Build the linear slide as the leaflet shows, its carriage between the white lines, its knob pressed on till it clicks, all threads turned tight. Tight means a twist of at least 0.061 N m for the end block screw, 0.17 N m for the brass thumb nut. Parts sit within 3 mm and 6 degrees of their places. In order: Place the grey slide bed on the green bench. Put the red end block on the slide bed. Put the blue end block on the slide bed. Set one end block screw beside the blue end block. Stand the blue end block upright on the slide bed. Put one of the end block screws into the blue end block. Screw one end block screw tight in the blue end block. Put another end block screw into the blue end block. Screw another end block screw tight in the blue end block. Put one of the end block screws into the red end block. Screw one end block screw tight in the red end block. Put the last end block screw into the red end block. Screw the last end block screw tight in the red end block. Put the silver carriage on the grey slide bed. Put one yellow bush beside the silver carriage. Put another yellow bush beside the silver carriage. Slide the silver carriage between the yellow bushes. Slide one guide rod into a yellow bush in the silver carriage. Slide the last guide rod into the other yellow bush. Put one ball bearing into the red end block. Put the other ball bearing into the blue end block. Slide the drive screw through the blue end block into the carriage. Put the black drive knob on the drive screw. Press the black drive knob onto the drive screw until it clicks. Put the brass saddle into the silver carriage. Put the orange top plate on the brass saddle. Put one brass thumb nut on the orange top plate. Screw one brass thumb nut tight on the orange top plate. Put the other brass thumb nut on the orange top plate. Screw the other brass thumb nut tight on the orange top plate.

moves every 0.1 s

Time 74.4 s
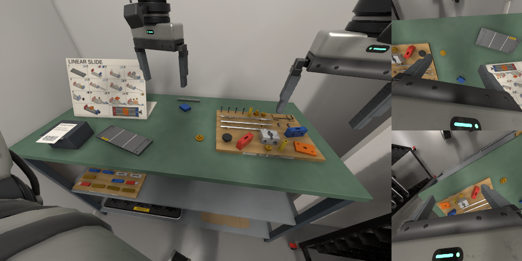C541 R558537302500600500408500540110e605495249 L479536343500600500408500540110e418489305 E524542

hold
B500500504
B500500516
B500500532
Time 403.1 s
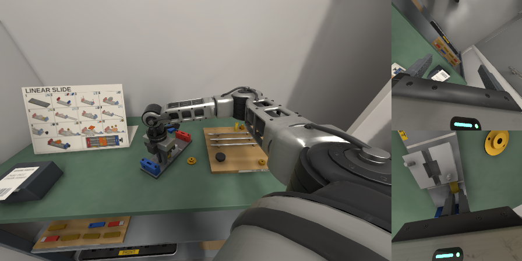C536 R467605342500600499587500451010e539541343 L389538253500600500427500431110e399491182 E457536

R502499505e502500500
R502499505
R504500506
R504501506
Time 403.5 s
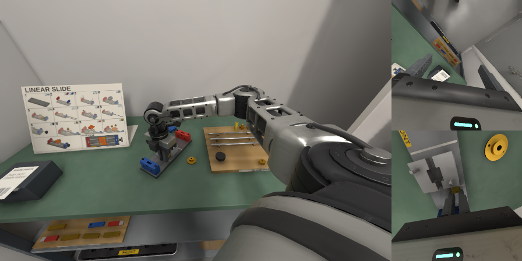C536 R469605344500600500587500451010e540541343 L389538253500600500427500431110e399490182 E457536

R503500506
R503500506
R503500506
R503500504
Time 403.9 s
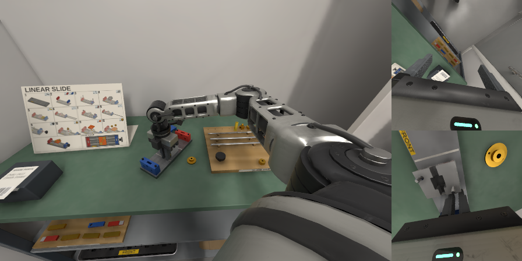C536 R470605347500600500587500451010e541541343 L389538253500600500427500431110e399490182 E457536

R502500503
hold
hold
hold
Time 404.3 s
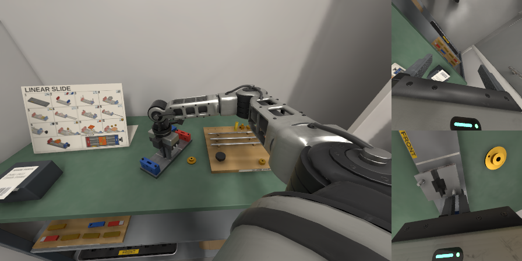C536 R470605348500600500587500451010e542541343 L389538253500600500427500431110e399490182 E457536

R500493499
R499485498
R498482498
R498482497
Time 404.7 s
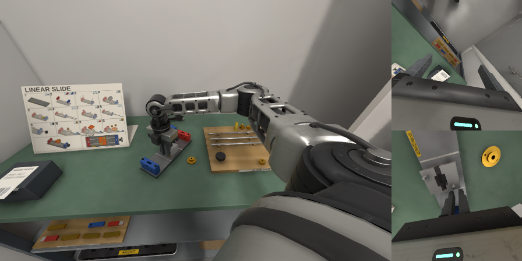C536 R470599347500600500587500451010e542539343 L389538253500600500427500431110e399490182 E457536

R499481497
R501480499500501499519
R510475506501506493500
R522472513502511487500
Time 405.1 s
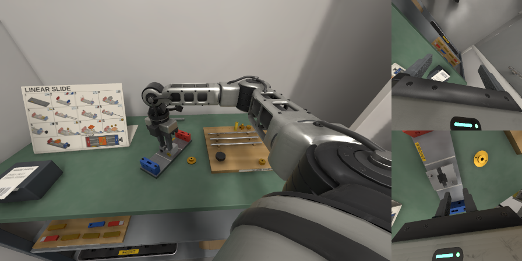C536 R472590347504600500585497447029e542535343 L389538253500600500427500431110e399490182 E457536

R534477522503515484500
R544486529504516483500
R548492532505516482500e509488499
R549496533506516482500e506482499
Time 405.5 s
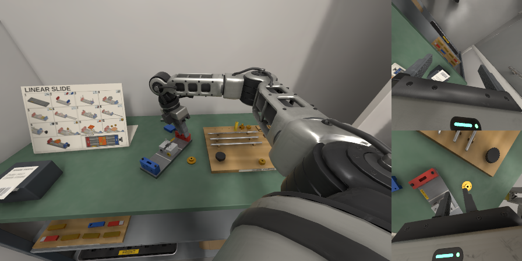C536 R492583360532595502565480427029e544530343 L389538253500600500427500431110e399490182 E457536

R548497533508516482500e505480498
R548499533509515482500e500480498
R548500533510515482500e499486498
R547500534511514483500e500495499
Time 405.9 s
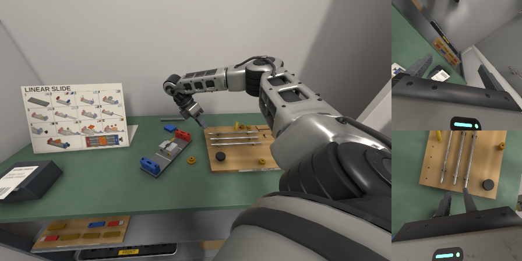C536 R513582375556583504539477411029e545522342 L389538253500600500427500431110e399490182 E457536

R547502534512513483500e498503501
R547503533513512482500
R547503533513512482500
R546504532514511483500
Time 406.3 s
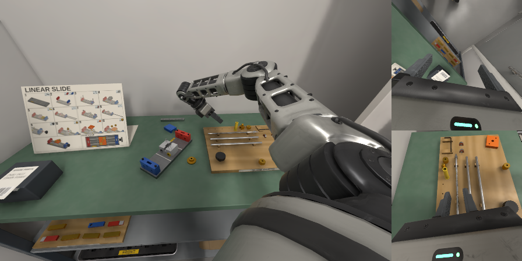C536 R533583389576564504516487402029e544525343 L389538253500600500427500431110e399490182 E457536

R542507529514509484500
R536508525512506486500
R521505515508503491500
hold
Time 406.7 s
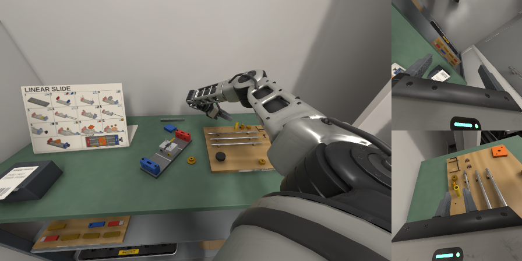C536 R546585398586550505506500400029e541530343 L389538253500600500427500431110e399490182 E457536

R499501501
hold
R500501500
hold
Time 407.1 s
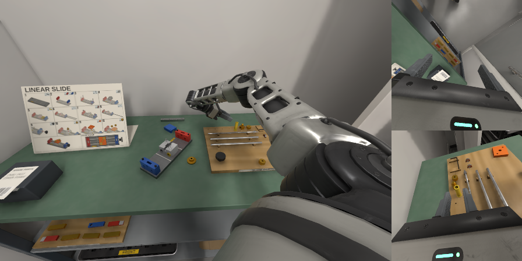C536 R546586398586550506507500400029e541530343 L389538253500600500427500431110e399490182 E457536

hold
R506511502
R512522503
R515526502
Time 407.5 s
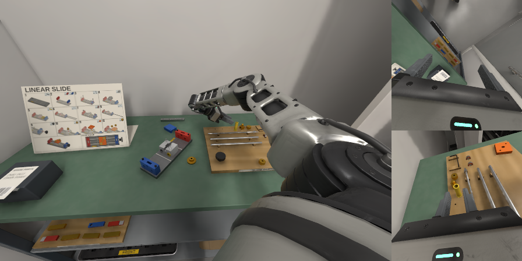C536 R549592399586550506507500400029e541533343 L389538253500600500427500431110e399490182 E457536

R514524501
R512521501
R511519501
R509516501
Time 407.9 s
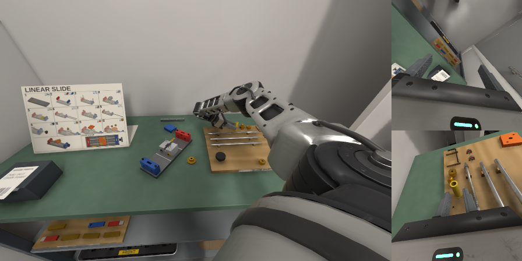C536 R555601399587550506507500400029e542538343 L389538253500600500427500431110e399490182 E457536

R506511500
R503506500
R501502500
hold
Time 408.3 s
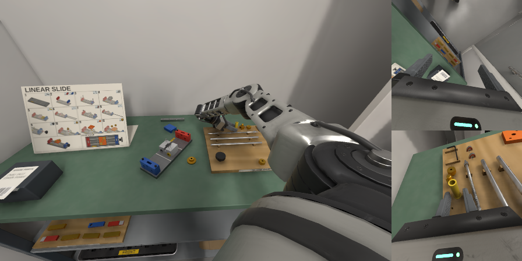C536 R556603399586550506507500400029e542540343 L389538253500600500427500431110e399490182 E457536

R500500500500500500471
R500500500
hold
hold
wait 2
